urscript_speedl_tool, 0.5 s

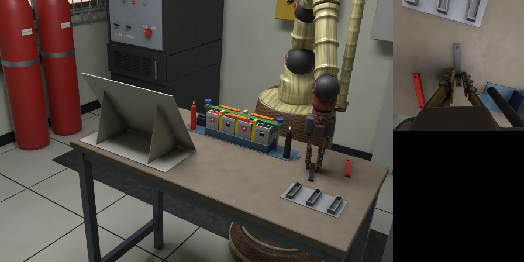R 422 691 1234, -1 100 0, -95 -1 31, 18. Base. Camera 713, 1 42 91, 100 -2 0

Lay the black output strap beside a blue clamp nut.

speedl(in_tool([0.000, 0.000, 0.000, 0.00, 0.00, 0.00]), a=5)
rq_move(255)
set_base([0.000, 0.000, 0.000])
